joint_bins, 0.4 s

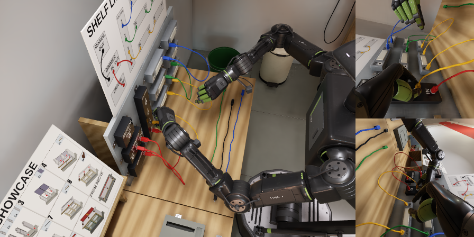R joints 79 52 -78 119 48 -37 -9, 535 -83 161, 75 6 -66, 13 96 23, 8, tips 15 31 124, 15 63 125, 6 44 74, -10 41 66, -22 39 59. L joints 55 13 -20 79 58 -68 -70, 669 75 162, 68 -13 -72, -7 97 -24, 1, tips 17 -34 125, 17 -57 126, 7 -45 62, -10 -43 55, -22 -42 51. Torso joints 347. Base. Camera 365 675 1066, 20 -56 -80, -96 -28 -5

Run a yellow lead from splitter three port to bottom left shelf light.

128 128 128 127 128 128 127 21 128 128 128 128 128 128 128 128 128 128 128 128 128 128 128 132 127 129 116 138 128 114 1 128 120 124 129 135 124 128 128 128 128 128 128 128 128 128 128 128 128 128
